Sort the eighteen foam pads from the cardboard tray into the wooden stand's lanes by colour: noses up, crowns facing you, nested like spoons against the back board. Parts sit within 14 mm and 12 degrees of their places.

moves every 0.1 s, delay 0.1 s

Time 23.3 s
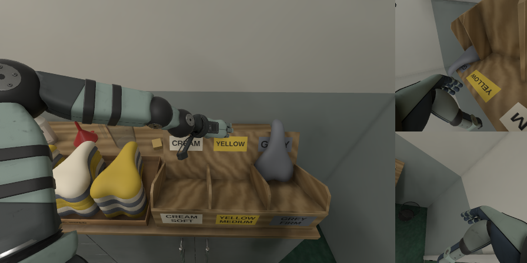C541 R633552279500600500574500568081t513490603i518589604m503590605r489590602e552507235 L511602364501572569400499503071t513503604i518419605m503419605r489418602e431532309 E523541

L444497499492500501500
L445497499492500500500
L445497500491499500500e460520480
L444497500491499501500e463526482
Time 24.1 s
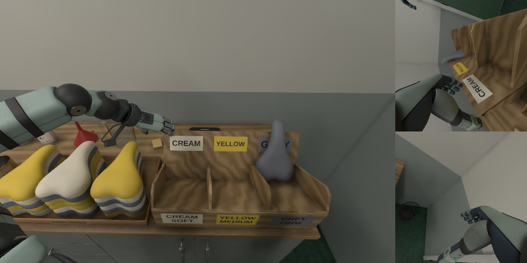C541 R633552280500600500574500567081t513490603i518589604m503590605r489590602e552507235 L464601364501587549400499503071t513503604i518419605m503419605r489418602e395553293 E523541

L444500499491499501500e492519496
L444500499490499501500e497507498
L445500499490499501500
L445501499490499502500
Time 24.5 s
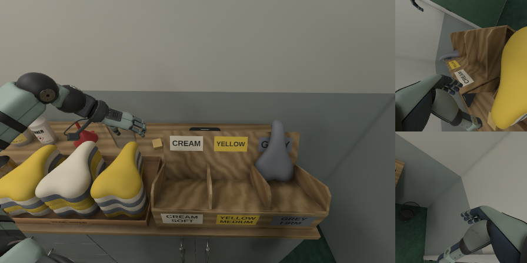C541 R633552280500600500574500567081t513490603i518589604m503590605r489590602e552507235 L441602363502593537400501503071t513503604i518419605m503419605r489418602e390563290 E523541

L444502499490499502500
L445503499490499502500
L445506499490499501500e525464517
L446507500491499501500e532467523
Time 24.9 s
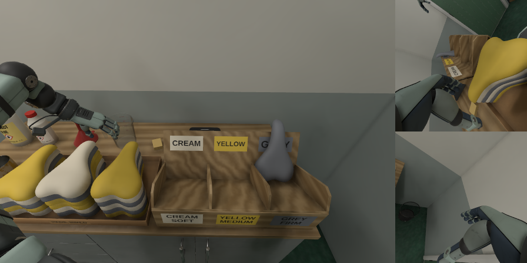C541 R633552280500600500574500567081t513490603i518589604m503590605r489590602e552507235 L417604363501597523400501502071t513503604i518419605m503419605r489418602e394556292 E523541

L447510500492500502500e530484527
L452514499492500502500e521503525
L466516498493500501500e508513516
L480516497496500500500e500514507
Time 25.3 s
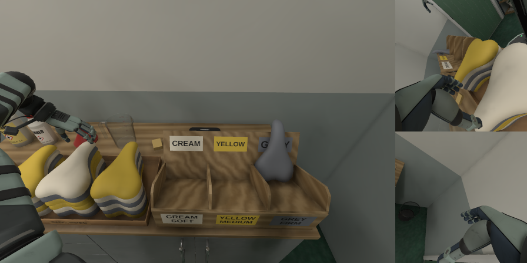C541 R633553280500600500574500567081t513490603i518589604m503590605r489590602e552507235 L395610363500599510400499501071t513503604i518419605m503419605r489418602e405549302 E523541

L491510497
hold
hold
hold
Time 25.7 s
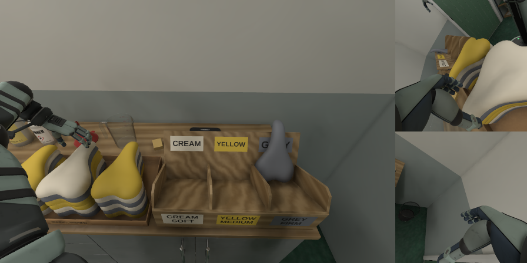C541 R633552279500600500574500567081t513490603i518589604m503590605r489590602e553507235 L392614362500600508400500501071t513503604i518419605m503419605r489418602e405553304 E523541

hold
hold
L501500498
L502499498
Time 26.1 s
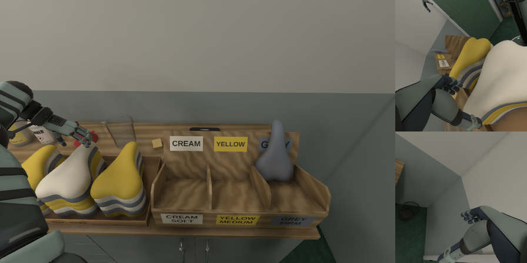C541 R633553280500600500574500567081t513490603i518589604m503590605r489590602e552507235 L392614362500600508400500501071t513503604i518419605m503419605r489418602e405553304 E523541

hold
hold
hold
L501499498
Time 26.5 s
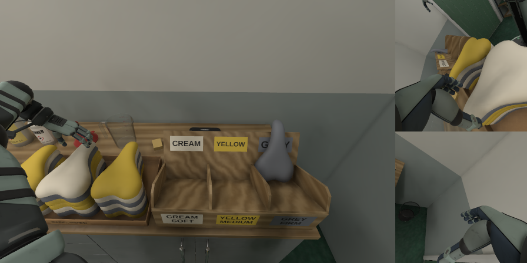C541 R633553280500600500574500567081t513490603i518589604m503590605r489590602e552507235 L392614362500600508400500501071t513503604i518419605m503419605r489418602e405553304 E523541

L501503498
L500509498
L500515498500500499500e493508497
L500521498e491510495
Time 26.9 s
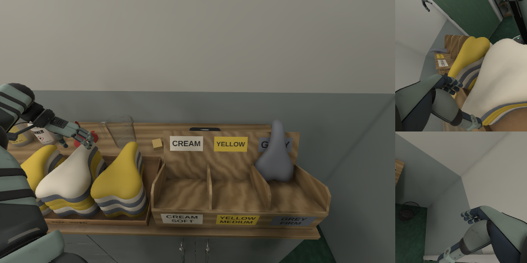C541 R633553280500600500574500567081t513490603i518589604m503590605r489590602e552507235 L392617362500600508400500501071t513503604i518419605m503419605r489418602e403554303 E523541

L500520497501500499500t500496500i500503500m500503500r500504500
L500515497501500499500t500495501i500502500m500501500
L501508498t500488501i500506501m500503500
Lt500499500i500502500
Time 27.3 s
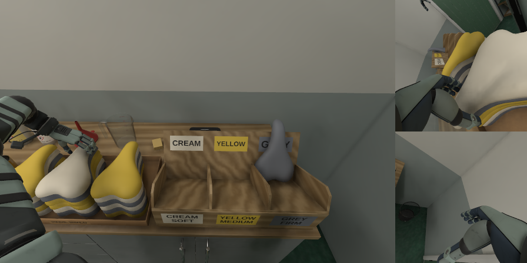C541 R633552280500600500574500567081t513490603i518589604m503590605r489590602e553507235 L392624362502600508400502502064t513497605i518422606m503421605r489422602e401557302 E523541

Lt500495500i500503500m500502500
Lt500505499i500499499
hold
hold
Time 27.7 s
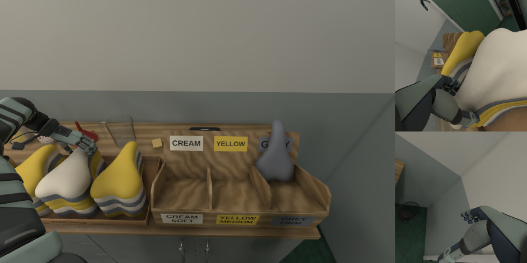C541 R633552280500600500574500567081t513490603i518589604m503590605r489590602e552507235 L392624362502600508400502502061t513496605i518424605m503422605r489422602e401557302 E523541

Li500499500
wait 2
Lt500495500i500505500m500503500r500504500
Lt500494500i500506500m500505500r500505500
Lt500494500i500506500m500505500r500505500
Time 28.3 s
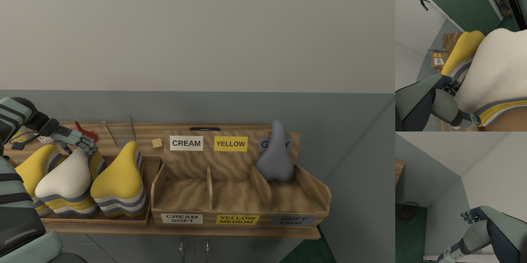C541 R633552280500600500574500567081t513490603i518589604m503590605r489590602e552507235 L392624362502600508400502502063t513498604i518423605m503423605r489423602e401557302 E523541

Lt500494500i500506500m500505500r500505500
Lt500495500i500506500m500505500r500505500
Lt500499500i500501500m500505500r500505500
Lm500505500r500505500
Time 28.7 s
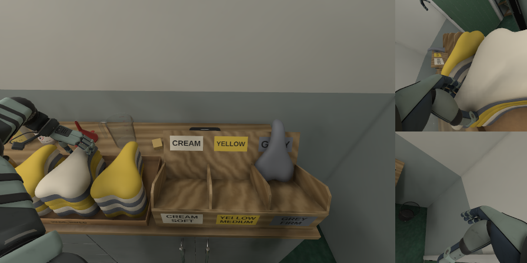C541 R633552280500600500574500567081t513490603i518589604m503590605r489590602e552507235 L392624362502600508400502502051t513493604i518429605m503429605r489430602e401557302 E523541

Lt500496500i500502500m500501500r500504500
Lt500487500i500507500m500502500r500503500
Lt501479498i500512499m500504499
L501495498t501477497i499513499m500506499r500503500
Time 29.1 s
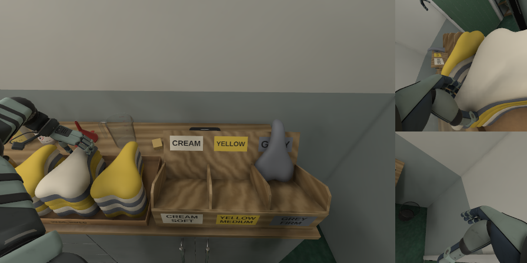C541 R633552280500600500574500567081t513490603i518589604m503590605r489590602e552507235 L392624362502600508400502502050t513492604i518430605m503431606r489434602e401557302 E523541

L501488498t501477496i499514498m500507498r500504499
L502477498m500508498
L503466498
L510459498502500500500
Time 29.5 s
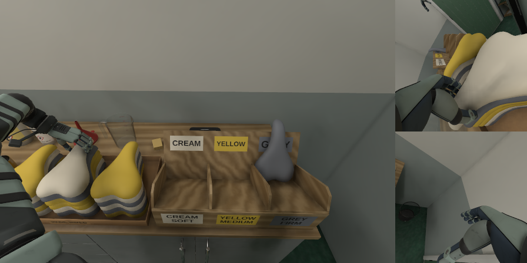C541 R633552280500600500574500567081t513490603i518589604m503590605r489590602e553507235 L392620362502600509400502501045t513490605i517431605m503433605r489435602e402555301 E523541

L522457499505500500500
L533460499508501500500
L540464500509501500500
L542470501510500500500
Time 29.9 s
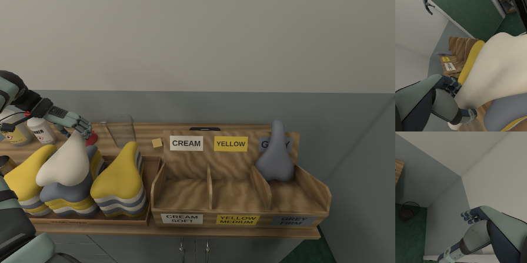C541 R633552280500600500574500567081t513490603i518589604m503590605r489590602e552507235 L402601363502598517400501502042t513488604i517432605m503434605r489436601e401542292 E523541

L539477501509500500500r501503500
L537481500508500499500
L540482499509500499500
L545481499511500500500
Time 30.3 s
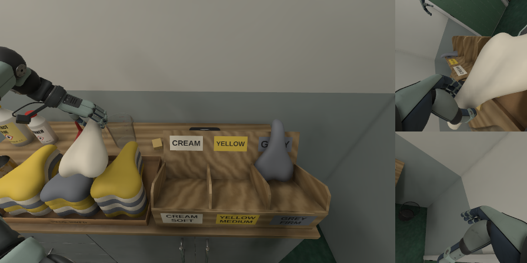C541 R633552280500600500574500567081t513490603i518589604m503590605r489590602e552507235 L417592365502596529400501502040t513487604i517433605m503434604r490436602e397546291 E523541

L548480499513500500500t500479495i500514498m501507499r500503500
L552480499514500500500e495520504
L554484499514501500500e498516506
L553488500514501499500e501509506
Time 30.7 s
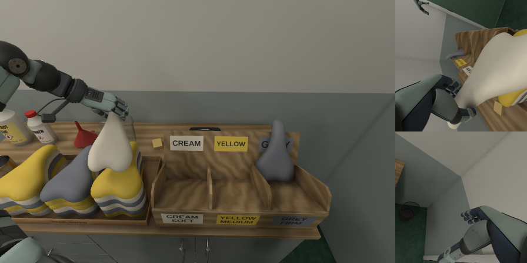C541 R633552280500600500574500567081t513490603i518589604m503590605r489590602e553507235 L438585366501589546400500503038t513485604i517435605m504436605r490437602e392558291 E523541

L553490501514501499500i500513498m500506499r500504500e502505506
L553493500515500499500e505499507
L554497499516501499500e507495508
L555501498516501499500e509492510
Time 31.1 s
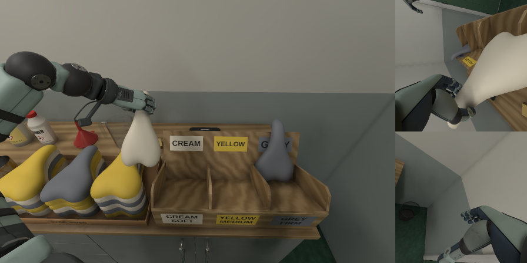C541 R633552280500600500574500567081t513490603i518589604m503590605r489590602e552507235 L462581367501576566400499503035t512484604i518436605m504437605r489439602e394560294 E523541

L554506498516501500500t502481496r500504499e513490513
L551510498516501500500
L541512498513501499500
L529512498509501499500
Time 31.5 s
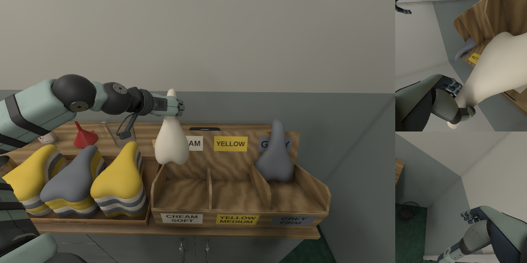C541 R633552280500600500574500567081t513490603i518589604m503590605r489590602e552507235 L484583368501559581400498503033t513483604i518437605m504438605r489440602e399556300 E523541

L515508498505501500500
hold
hold
Lt500481495i500514497m500507499r500503500
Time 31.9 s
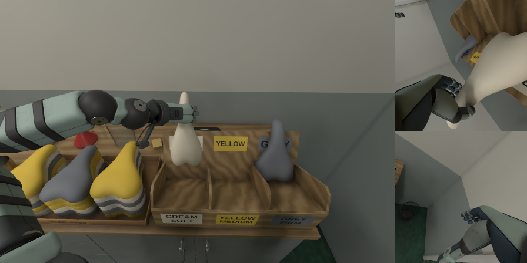C541 R633552280500600500574500567081t513490603i518589604m503590605r489590602e552507235 L489586367502554584400498504032t513482604i518437605m504438605r489440602e401555301 E523541

hold
hold
Lt500480495r500504499
L501499500
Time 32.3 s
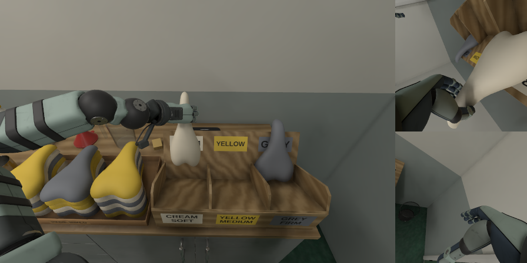C541 R633552280500600500574500567081t513490603i518589604m503590605r489590602e552507235 L489586368502554584400498504030t513482604i518439605m503440605r489441602e401555301 E523541

hold
hold
hold
L500509498
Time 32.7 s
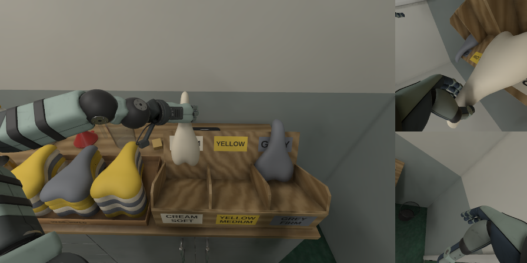C541 R633552280500600500574500567081t513490603i518589604m503590605r489590602e552507235 L489586368502554584400498504029t513481604i518439605m503440605r489442602e401555301 E523541

L500520498501500500500
L499533498
L499542498501500501500
L500548499501499501500
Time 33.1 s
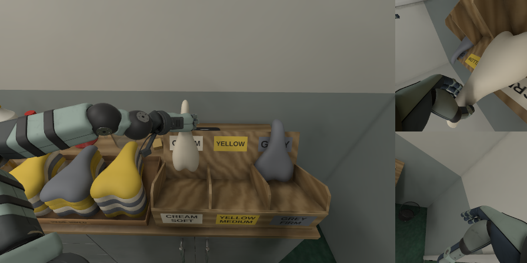C541 R633552280500600500574500567081t513490603i518589604m503590605r489590602e552507235 L489599368502553585400498504027t512480604i518440605m503441605r489442602e400560303 E523541

L500546502501499501500
L500536507
L500523511
L501514510
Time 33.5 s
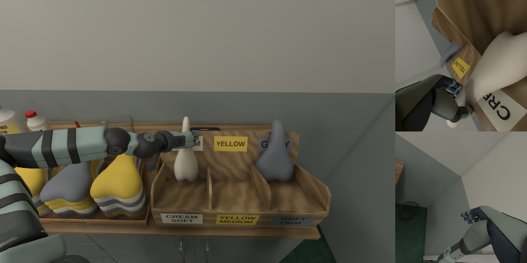C541 R633552280500600500574500567081t513490603i518589604m503590605r489590602e552507235 L489615371501552585400497503027t512480604i518440605m503441605r489442602e402565306 E523541

L501508508t501487496i499508498m500503499
L500503504501500500500t500496499i500503500m500501500r500501500
Lt500501500i500499500m500499500r500499500
hold
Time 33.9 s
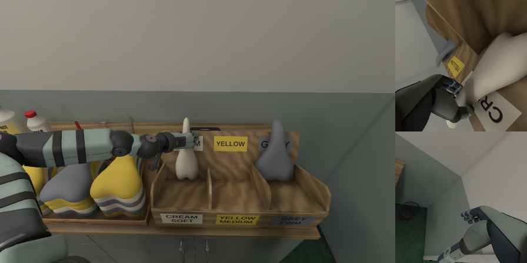C541 R633552280500600500574500567081t513490603i518589604m503590605r489590602e552507235 L489618373501551586400496503029t513481604i518439605m503441605r489442602e403565307 E523541

Lt500501500i500499500m500499500r500498500
Li500499500m500499500r500498500
L501499499t500502500i500497500m500496500r500497500
Lt500507500i500492500m500493500r500492500
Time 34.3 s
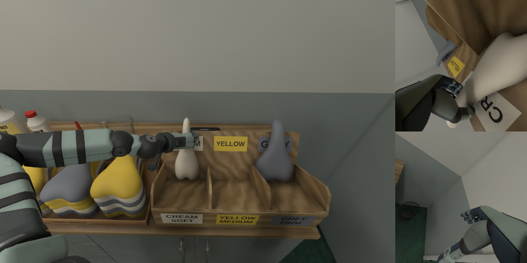C541 R633552280500600500574500567081t513490603i518589604m503590605r489590602e552507235 L489617373501551586400497503032t513483604i518438605m503439605r489440602e403565307 E523541

Lt500512500i500490500m500490500r500489500
Lt500512500i500489500m500489500r500487500
Lt500511500i500490500m500490500r500488500
Li499494500
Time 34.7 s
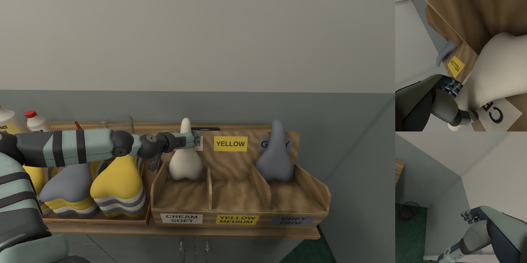C541 R633552280500600500574500567081t513490603i518589604m503590605r489590602e552507235 L489617373501551586400497503058t513495604i518425605m503426605r489426602e403565307 E523541

Li499498500m500496500
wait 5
L500499498
hold
L500499498
hold
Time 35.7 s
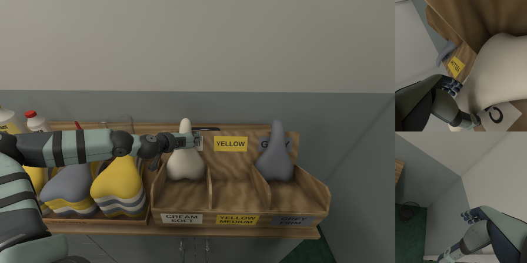C541 R633552280500600500574500567081t513490603i518589604m503590605r489590602e552507235 L489617373501551586400496503064t513499604i517422605m503422605r489422602e403565307 E523541

hold
L500493492t500501500i500499500m500499500r500499500
L499485486t500503500i500496500m500497500r500497500
L496475480498500500500
L492469479495500500500
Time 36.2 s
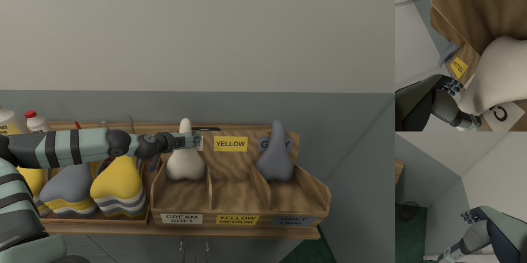C541 R633552280500600500574500567081t513490603i518589604m503590605r489590602e552507235 L489614370501552586400496503068t513501604i517420605m503421605r489420602e401565305 E523541

L481469486489500500500m500499500
L470473495484500500500
L461477499481499500500
L457482500480499500500
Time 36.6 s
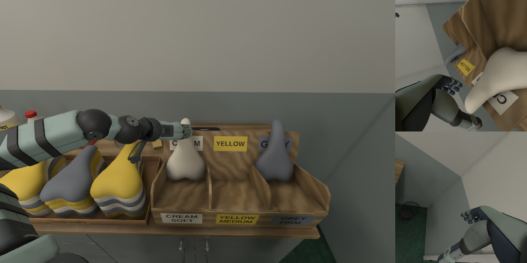C541 R633552280500600500574500567081t513490603i518589604m503590605r489590602e552507235 L479602365501566575400497504071t513502604i517419605m503419605r489419602e395563299 E523541

L455487499480499500500
L454492498480499500500
L453497498480499500500
L453503498480499501500
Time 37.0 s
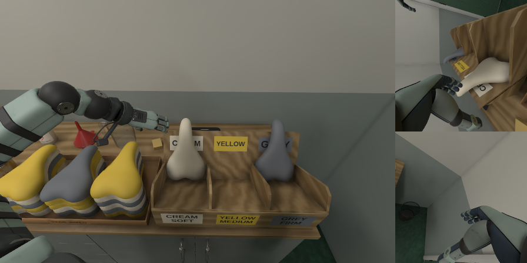C541 R633552280500600500574500567081t513490603i518589604m503590605r489590602e552507235 L458598364501587550400499503071t513502604i517419605m503419605r489419602e392565293 E523541

L455509498480499501500
L459515498480499500500
L465522498481499500500
L473526499482500501500
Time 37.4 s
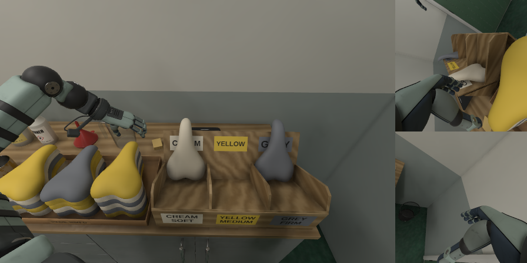C541 R633552280500600500574500567081t513490603i518589604m503590605r489590602e552507235 L442603362501596526400500502071t513502604i517419605m503419605r489419602e393563294 E523541

L483525499485500501500
L492520499490500501500
L498511499495500500500e507493506
Le503495502
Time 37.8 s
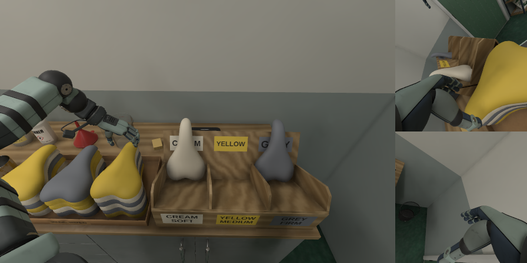C541 R633552280500600500574500567081t513490603i518589604m503590605r489590602e552507234 L435614362500600507400500502071t513502604i517419605m503419605r489419602e398559299 E523541

hold
hold
L500506498
L501513499
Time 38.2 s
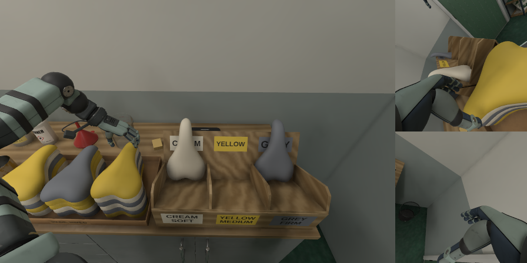C541 R633552280500600500574500567081t513490603i518589604m503590605r489590602e552507235 L435614362501600507400501502071t513502604i517419605m503419605r489419602e398558300 E523541

L500520498501500499500
L500522498t500497500i500502500m500502500r500503500
L500519498i500501500m500501500
L501512498t500492501i500504501m500503501
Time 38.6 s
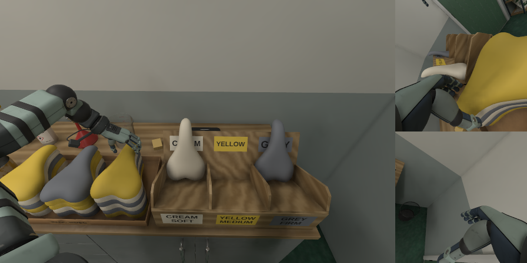C541 R633552280500600500574500567081t513490603i518589604m503590605r489590602e552507235 L435623362502600508400501502068t513500604i517420605m503420605r489421602e397563299 E523541

L501505498t500499500i500501500m500502500
Li500502500
hold
hold
Lt500498500m500502500r500503500
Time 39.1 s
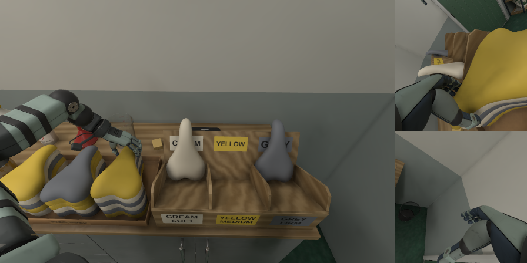C541 R633552280500600500574500567081t513490603i518589604m503590605r489590602e552507235 L435625362502600508400501502064t513499604i517422606m503422605r489422602e396564299 E523541

Lt500494500i500504500m500505500r500506500
Lm500505500r500506500
Lt500495500i500504500m500505500r500506500
Lt500495500i500504500m500505500r500506500
Lt500495500i500504500m500505500r500505500
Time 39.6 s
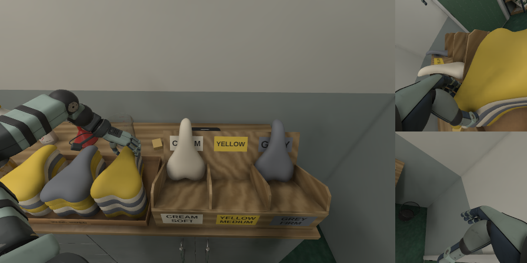C541 R633552280500600500574500567081t513490603i518589604m503590605r489590602e552507235 L435625362502600508400501502054t513494604i517426606m503427605r489428602e396564299 E523541

Lt500500501i500504500m500505500r500505500
Lt500496500i500501500m500501500r500502500
Lt501486499i500505500m500502500
Lt501477496i500508499m500503499
